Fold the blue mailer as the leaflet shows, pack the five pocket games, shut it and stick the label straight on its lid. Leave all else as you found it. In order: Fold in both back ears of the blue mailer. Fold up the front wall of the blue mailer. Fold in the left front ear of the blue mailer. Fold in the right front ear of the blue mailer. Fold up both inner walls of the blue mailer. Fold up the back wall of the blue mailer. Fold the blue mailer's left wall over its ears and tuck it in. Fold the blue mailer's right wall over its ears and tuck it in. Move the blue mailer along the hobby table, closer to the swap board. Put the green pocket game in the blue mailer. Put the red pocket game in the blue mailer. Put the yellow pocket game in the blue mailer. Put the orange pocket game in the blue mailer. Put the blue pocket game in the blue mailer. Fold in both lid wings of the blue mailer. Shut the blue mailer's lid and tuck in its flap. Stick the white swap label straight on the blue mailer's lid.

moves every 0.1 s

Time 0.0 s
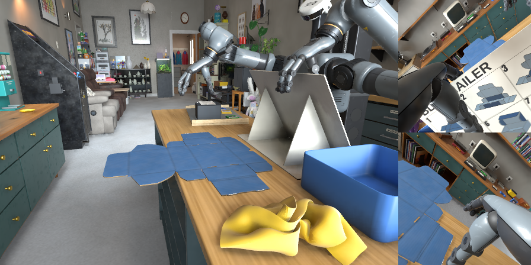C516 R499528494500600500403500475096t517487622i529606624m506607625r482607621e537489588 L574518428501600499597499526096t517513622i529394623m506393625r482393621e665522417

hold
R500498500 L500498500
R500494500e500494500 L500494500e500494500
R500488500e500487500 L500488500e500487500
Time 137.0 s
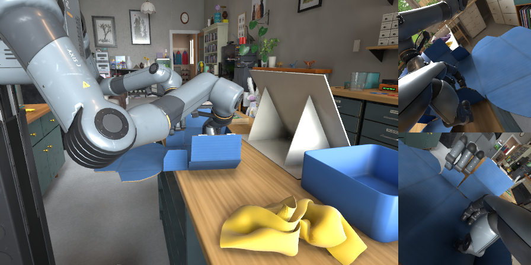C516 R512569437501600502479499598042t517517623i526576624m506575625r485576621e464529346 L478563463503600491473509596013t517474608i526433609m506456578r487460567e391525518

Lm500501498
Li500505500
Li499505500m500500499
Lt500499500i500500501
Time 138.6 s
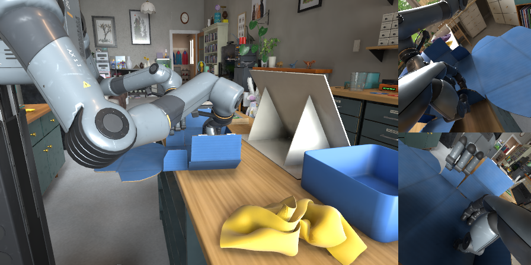C516 R512569437501600502479499598041t517518624i526576624m506575625r485576621e464529346 L478563463502600491472509596000t517460607i525439608m506456574r487460567e391525518

Rt500501500 Lt503487491i499515492m500500497r500500497
Lt504479486i498520487
Lm500500497r500500497
Lt504480487i498518488m500500497r500500497
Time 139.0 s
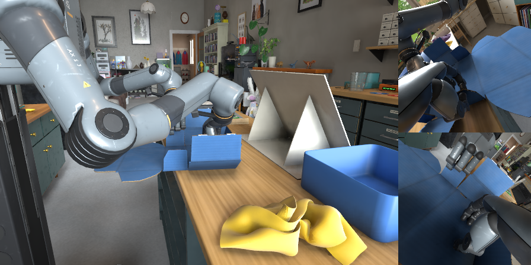C516 R512569437501600501479499598042t517517624i526576624m506575625r485576621e464529346 L478563463502600491472509596000t517457606i525443607m506456571r487460563e391525518

Lm500500497r500500497
Lm500500497r500500497
Lm500500497r500500497
hold
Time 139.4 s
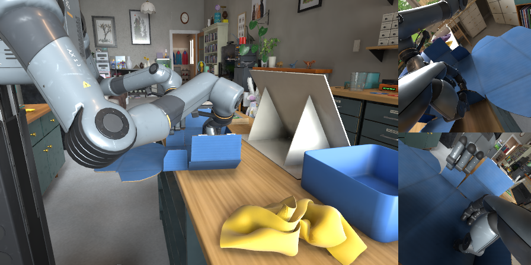C516 R512569437501600502479499598042t517517624i526576624m506575625r485576621e464529346 L478563463502600491472509596000t517457606i525443607m506456567r487460559e391525518

Lm500500497r500499498
Rt500502500 L503501500
L506498501
L511495501m500499498r500499499
Rt500502500 L515493501
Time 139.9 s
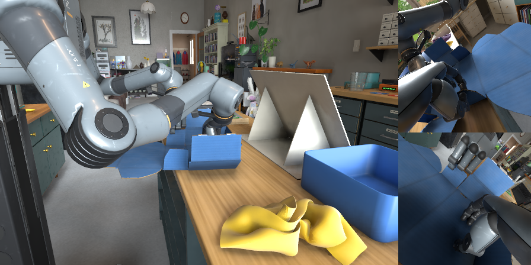C516 R512569437501600502479499598042t516517623i526576624m506575625r485576621e464529346 L479562463502600491472509596000t517457606i525443608m506456564r487459558e393525518

L517493501
L519493501
L521494501
L523495501
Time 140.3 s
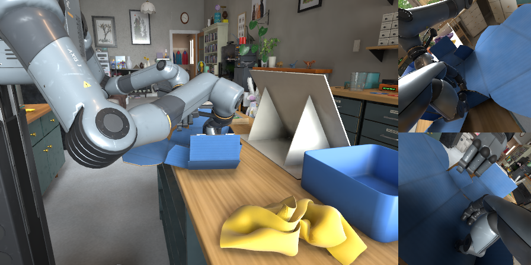C516 R512569437501600502479499598042t514518623i526576624m506575625r485576621e464529346 L486560464501600492472508596000t517457606i525443608m506455563r487458557e399525518

Rt503502501 L523498501t505480486i499519486r500499499
Rt505502501 L524500500
Rt507503501 L522503501
Rt508504501 L515504501
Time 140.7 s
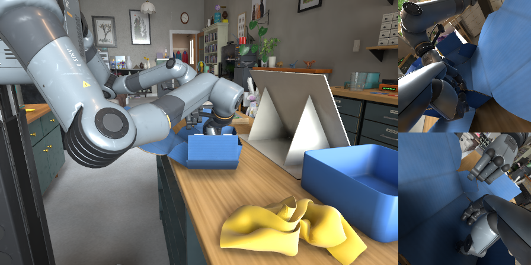C516 R512569437501600502479498598043t512516623i526576624m506575625r485576621e464528346 L494558464502600491473509596000t516457605i525443608m506455563r486457556e407524518

Rt509504501
Rt509504501
Rt510504501
Rt511504501 L504506500
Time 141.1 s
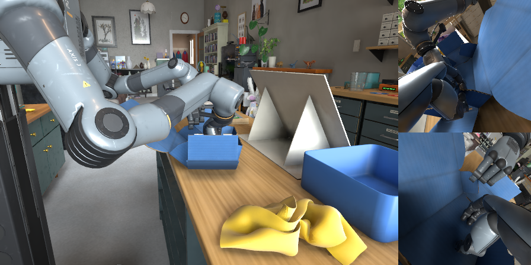C516 R513569437502600502479498598042t513517623i526576624m506575625r485576621e464528346 L495558464502600491473509596000t516457605i525443608m506455563r486457556e408524518

R497516499 L504508501
Rt511504500 L504509502t506481488i499520484
R497517499t512505500 L509510503
L515510504
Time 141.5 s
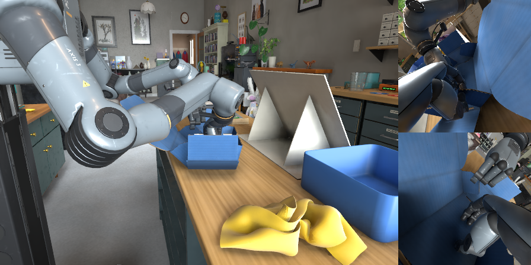C516 R513569437502600502478499598042t514517623i526576624m506575625r485576621e464528347 L497559465503600491473509596000t516457604i525443608m506455563r486457556e409524517

Rt512505501 L518511504t506481489i499519486
Rt512505500 L518512504
Rt512505500 L515512503
L512511502
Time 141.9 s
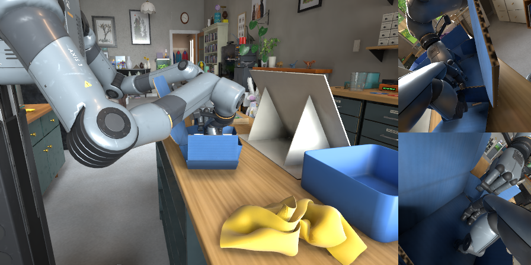C516 R513569437502600502478499598042t516518623i526576624m506575625r485576621e464528347 L503561466502600491473509596000t515456605i525443608m506455563r486457556e414524516

L507508502
hold
Rt511505501 L501505501
hold
Rt512501501i500504500m500504500r500504500 L501505501
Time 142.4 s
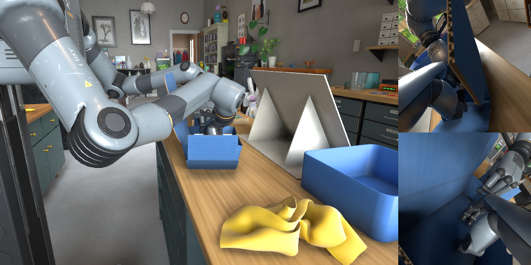C516 R513569437502600502478499598042t517517624i526576624m506575625r485576621e464528347 L505561466502600491472509596000t515456605i525443608m506455563r486457556e416524515

Rt512498501i500505500m500506500r499505500 L503507501500502500500
R494516498t512497500m500505500 L506508502500504500500
R494514498t512497500 L507509502500505500500
R495509496t512497500r500501500 L506509501500505500500
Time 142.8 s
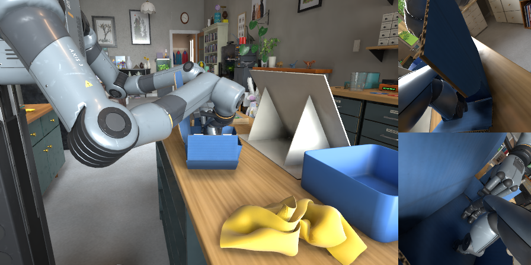C516 R513569437502600502478499598049t518515624i527580624m506581625r484580621e464528347 L506563466502600491477509597000t515456605i525443608m506455563r486457556e418523515

R497499491 L503507500
R500486487t507497500 L501505500
R505467490t497498500 L501505500501500501500
R507456492t491499500e507493495
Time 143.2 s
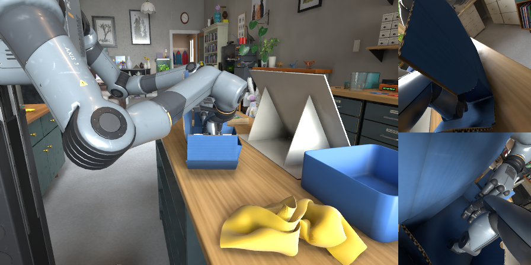C516 R513562433500600503479497598052t527513624i527580624m506581625r484581621e464527343 L507564466502600491479509597000t515456605i525443608m506455563r486457556e419523515

R508455487501502500500t490500500
R507459480501503501500t493500500
R506466469501504501500 L500505501
R505473461501506501500 Lt508481487
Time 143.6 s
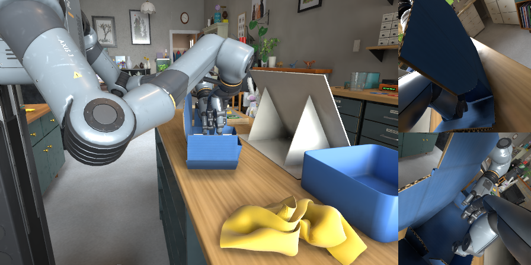C516 R515544424500600505483495598052t517512624i527580624m506581625r484581621e466524337 L507564466502600491479509597000t515456605i525443608m506455563r486457556e419523515

R503479456502507501500
R502483454504507501500
R499488451507506501500e469501475
R497494450510505501500e461504478
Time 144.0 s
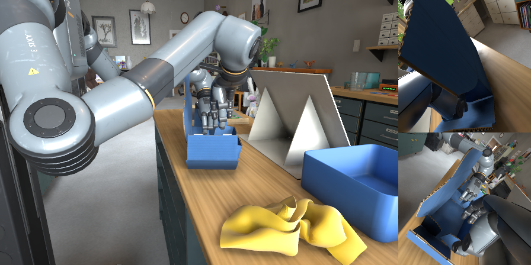C516 R516535404500599512493488599052t517512624i527580624m506581625r484581621e455523325 L507564466502600491480509597000t515456605i525443608m506455563r486457556e419523515

R494500452513505501500e457506483
R493504455515504501500e456508489
R492508460516503501500e459509496
R492511467516503501500
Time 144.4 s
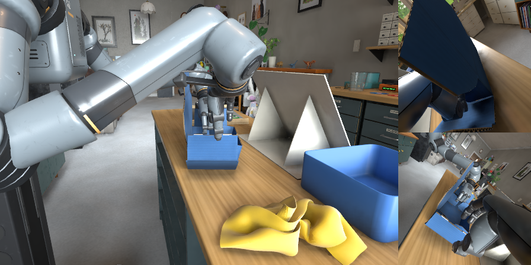C516 R512535385501594533499467594052t517512624i527580624m506581625r484581621e437526320 L507564466502600491479509597000t515456605i525443608m506455563r486457556e420523515

R493514476516503501500
R495517484517503500500
R496521495517502500500
R497524504517502500500
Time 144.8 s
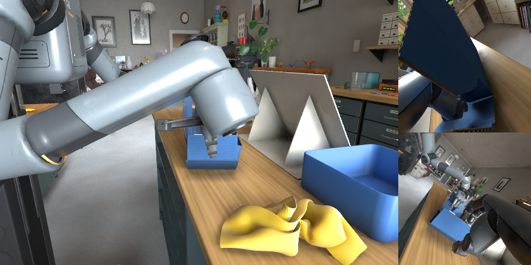C516 R509542379503583556503443582052t517512624i527580624m506581625r484581621e425530325 L507564466502600491479509597000t515456605i525443608m506455563r486457556e420523515

R498526510516501500500
R499525512514501500500
R500516509509500500500
R501506503503500500500
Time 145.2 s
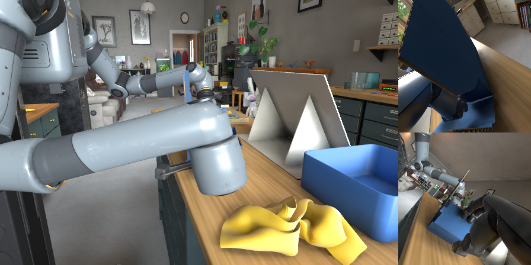C516 R509550383504570571504428570052t517512624i527580624m506581625r484581621e422535333 L507564466502600491480509597000t515456605i525443608m506455563r486457556e419523515

hold
hold
hold
hold
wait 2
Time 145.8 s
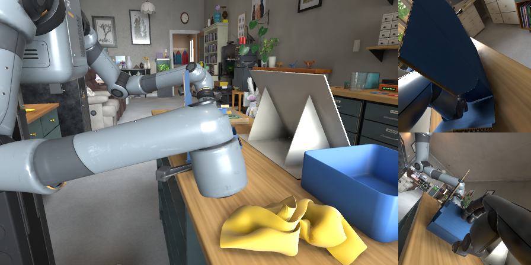C516 R509551383504569572504428569052t517512624i527580624m506581625r484581621e422535333 L507564466502600491479509597000t515456605i525443608m506455563r486457556e419523515

R501502511
R500502523
R500498528501500500500
R501495529502501500500
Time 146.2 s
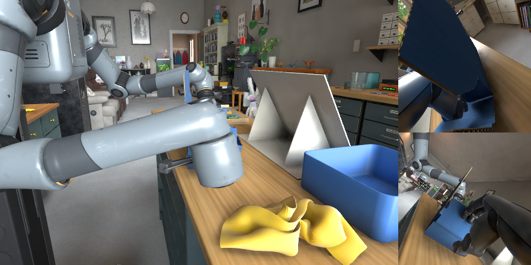C516 R509550393504568573504427568052t517512624i527580624m506581625r484581621e422536335 L507564466502600491480509597000t515456605i525443608m506455563r486457556e419523515

R502497530503500500500
R501501531503500500500
R501502530501500500500
R501503527497500500500
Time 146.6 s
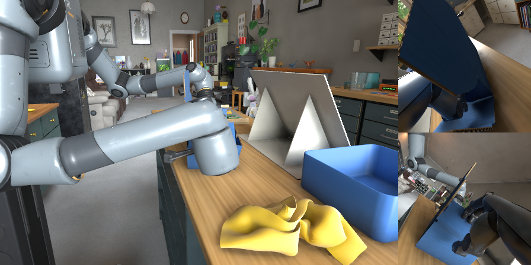C516 R509550406504567574504426567052t517512624i527581624m506581625r484581621e423538340 L507564466502600491480509597000t515456605i525443608m506455563r486457556e419523515

R502505523491500500500
R501506519486500501500
R501506513486501501500
R501506508489501501500
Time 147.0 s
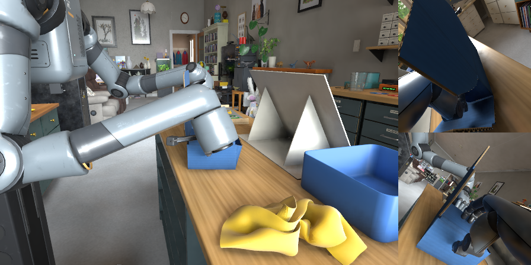C516 R509553413504579561505439579052t517512624i527581624m506582625r484581621e426538339 L507564466502600491479509597000t515456605i525443608m506455563r486457556e419523515

R501506505490500500500m500499500
R501505505490500500500
R501503504
R501502502498500500500
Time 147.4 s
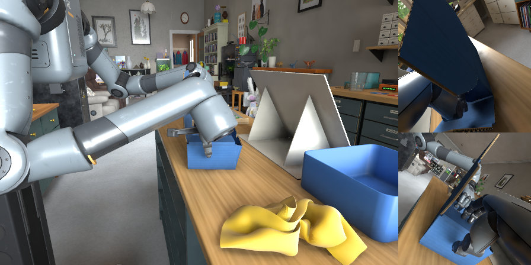C516 R509555414504585552505448585052t517512624i527581624m506581624r484581621e428537338 L507564466502600491479509597000t515456605i525443608m506455563r486457556e419523515

hold
hold
R501504501495500501500
R501507502491500501500
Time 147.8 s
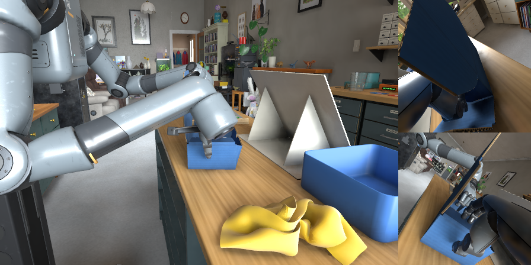C516 R509556414503588548505452588052t517512624i527581624m506581624r484581621e428537337 L507564466502600491479509597000t515456605i525443608m506455563r486457556e419523515

R502508503490499501500
R502508503489499501500
R501508501489500501500
R501507500489500500500
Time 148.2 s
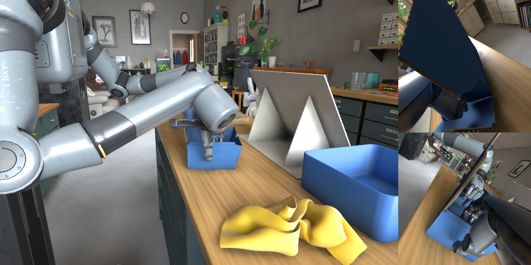C516 R509559414502594533505467594052t517512624i527581624m506581624r484581621e433536336 L507564466502600491479509597000t515456605i525443608m506455563r486457556e419523515

R501506500488500500500 Lt509481486
R501506500488500501500
R501507499489500501500
R500508498489500501500m500498501
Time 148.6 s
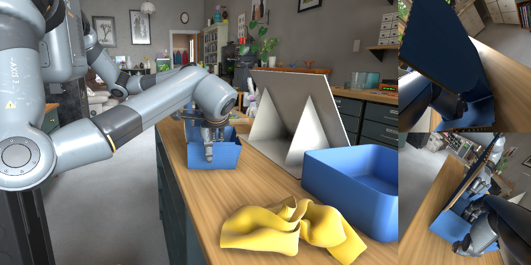C516 R509560414502598518505482598054t517512624i527582624m506584624r484581621e437535335 L507564467502600491479509597000t515456605i525443608m506455563r486457556e420523515

R500510498488500501500m500496501e509499503
R501512497488500502500i500498501
R501513496i500497501m500493500
R500513495495501502500i500496501m500492500
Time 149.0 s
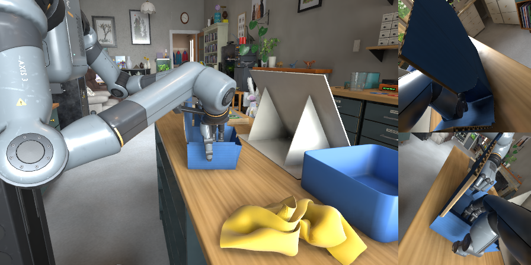C516 R510560414502600509505491599056t517512624i527584625m506586625r484582621e441534336 L507564467502600491479509597000t515456605i525443608m506455563r486457556e420523515

Rm500491500
Ri499495500m500490500
R501512495497500502500i499494500m500489499
R501510495501500501500m500488499
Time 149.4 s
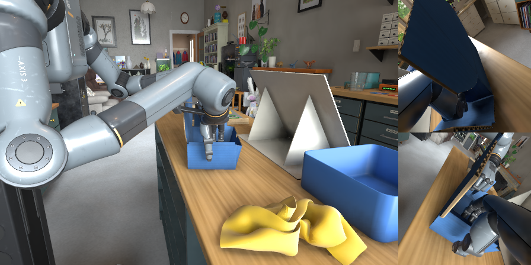C516 R509560414502600510505490599055t517512624i527583625m506585625r484582621e441534336 L507564467502600491479509597000t515456605i525443608m506455563r486457556e420523515

R500508495506500501500i499494500m500488499
R500504495509500501500m500488499
R500500496510500500500i500495500m500489499
R501496498513501500500
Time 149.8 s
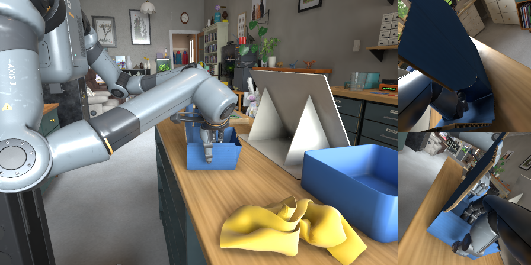C516 R509560414502597524504476597051t517512624i527580625m506579625r484581621e436535335 L508564466501600491479509597000t516456605i525443608m506455563r486457556e420523514

R500494499516501500500
R501493499515500499500i500501500m500496499
R501493498512500499500i500503500m500499499
R501493498510500500500i500504500m500501499
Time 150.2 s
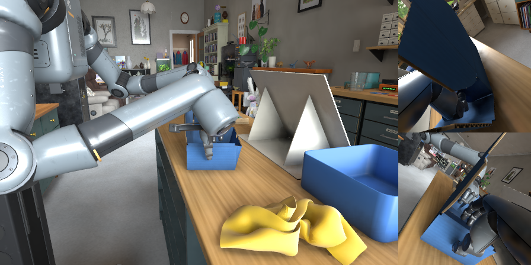C516 R509556414503589545504455589048t517512624i526579625m506574624r484581621e430536336 L508564466501600491479509597000t516456605i525443608m506455563r486457556e420523514

R500493498511500500500m500502500
R500491493513500500500m500504501 L499503502
R500489487514500499500m500504501
R500488481513500499500m500504500 L499503501
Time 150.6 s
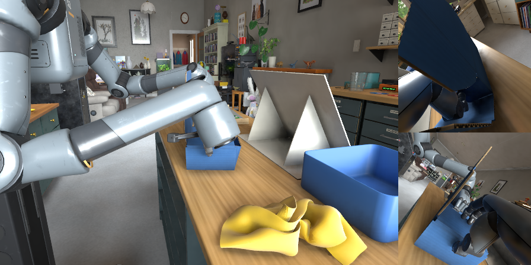C516 R509551410503579562504438579051t517512624i527581625m506578624r484581621e427537337 L507564466501600491479509597000t516456605i525443608m506455563r486457556e420523515

R500488477510500500500m500503500
R500491473505500500500m500503500
R499495470
R499499469
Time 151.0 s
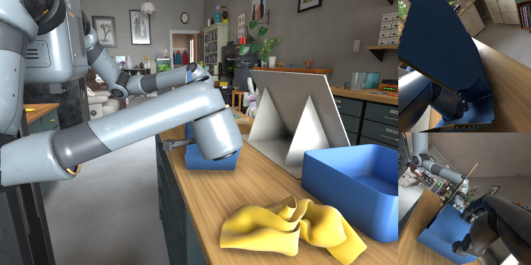C516 R509548398504574567504433574052t517512624i527581625m506581624r484581621e424535334 L507564466501600491479509597000t516456605i525443608m506455563r486457556e420523515

R500503471
R500503483
R500501495
hold
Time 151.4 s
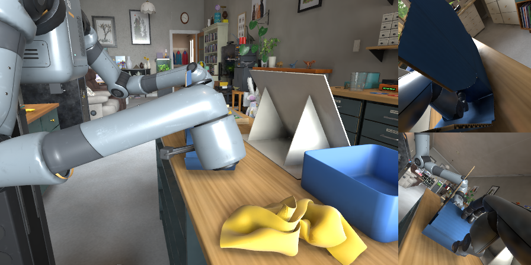C516 R509548392504574567504433574053t517512624i527581625m506582624r484581621e423534332 L507564466501600491479509597000t516456605i525443608m506455563r486457556e420523515

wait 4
R500500501
hold
hold
R509499500501501500500
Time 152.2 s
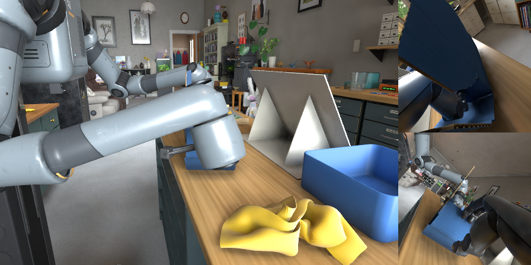C516 R509548392504574567504433574053t517512624i527581625m506582624r484581621e423534332 L507564466501600491479509597000t516456605i525443608m506455563r486457556e420523515

R518498500502501500500
R521498499503501500500
R520498499
R512498500501501500500m500499500
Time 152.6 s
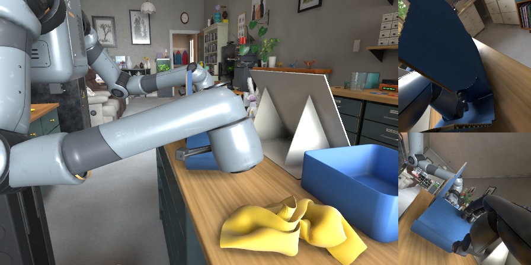C516 R517548391504572569505431572053t517512624i527581625m506582624r484581621e430535333 L508564466501600491479509597000t516456605i525443608m506455563r486457556e420523515

R504499500
hold
hold
Rt498490500i499494500m500492501r499508500
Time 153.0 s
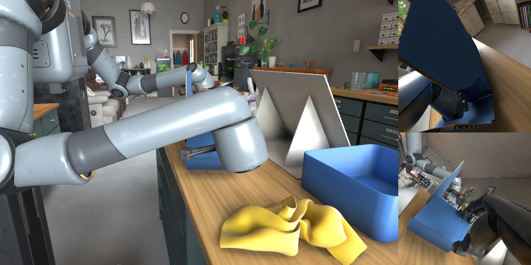C516 R518547391505572569505430572052t517512624i527581625m506581624r484581621e431535333 L507564466501600491479509597000t516456605i525443608m506455563r486457556e420523515

Rt497481500i499490501m500491502r498517500
R500500501t497481499i499490501m500490502r498517499
Rt497483497i499489500m500489500r499514499
Ri499489499m500489498r499510499
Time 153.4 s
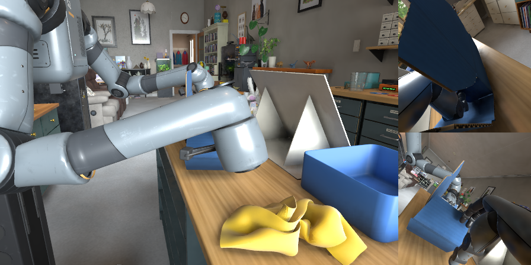C516 R518547392505572569505430572061t513490622i525568626m506567626r483601621e431535333 L507564466501600491479509597000t516456605i525443608m506455563r486457556e420523515

Rt499494498r499507500
Rr499506499
Rm500499500r499506499
hold
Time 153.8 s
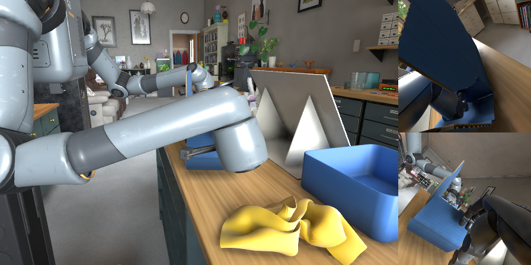C516 R518547392505572569505430572059t513486621i525562625m506562625r482609620e431535333 L507564466501600491479509597000t516456605i525443608m506455563r486457556e420523515

hold
R501502510
R502502521500499500500
R502498527498499500500
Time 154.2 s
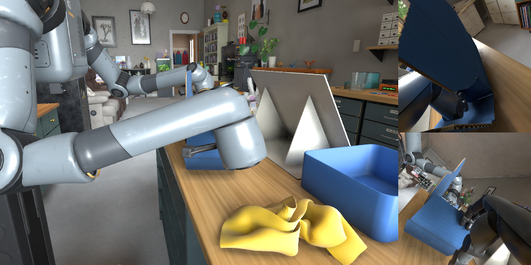C516 R519548397504572569505431572059t513486621i525561625m506562625r482611619e432535335 L507564466501600491479509597000t516456605i525443608m506455563r486457556e420523515

R501494529495500500500
R500496531490502500500
R500499531487504501500i500501499e505501504
R500500524488504502500
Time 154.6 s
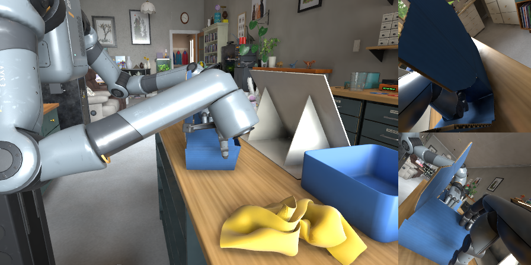C516 R519547410505582557508443581059t513486621i525561624m506562625r482611619e434536337 L507564466501600491479509597000t516456605i525443608m506455563r486457556e420523515

R500501516490504502500
R500503512491504503500
R500503511492504503500i500500501
R500503510492504503500m500501500
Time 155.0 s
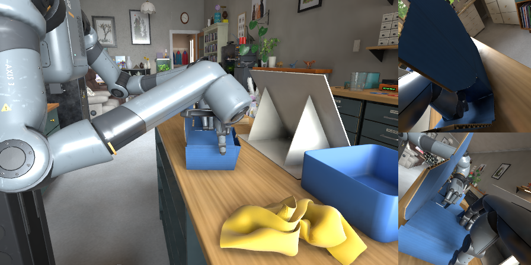C516 R519548414505588547515453587059t513486621i525562624m506561624r482611619e437535337 L507564466501600491479509597000t516456605i525443608m506455563r486457556e420523515

R500504509491504504500
R499504508491505504500i500499500
R499504507492505504500m500502501
R500503506492505504500 Lt508480485i499519487
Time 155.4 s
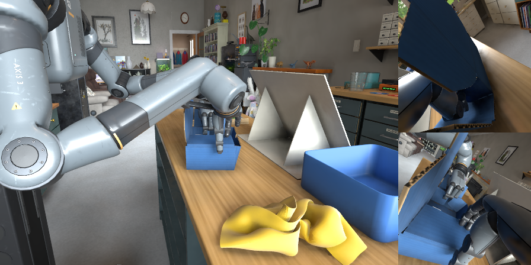C516 R519550417501594533525467591060t513486621i525562625m506562625r482611619e439535337 L507564466501600491479509597000t516456605i525443608m506455563r486457556e420523515

R500502505493505504500m500501501
R500501504493505504500m500500501
R500501503493504504500m500499501
R500501502496502503500m500498500
